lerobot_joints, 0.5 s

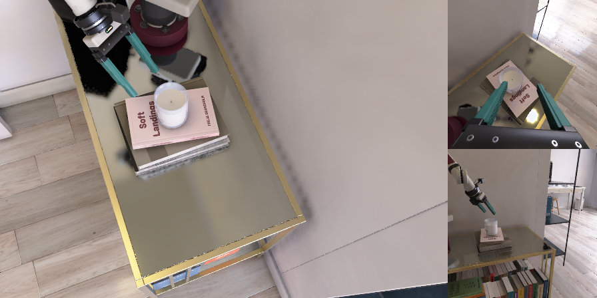R joints 4 7 124 31 66 47, 323 134 872, 10 63 -77, 99 -16 0, 64. Camera 713 409 1600, -40 -7 -91, -39 92 10
{"j1.pos": 3.5, "j2.pos": 7.2, "j3.pos": 123.7, "j4.pos": 31.3, "j5.pos": 66.1, "j6.pos": 46.6, "grip.pos": 80}

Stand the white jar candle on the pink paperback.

{"done": true}
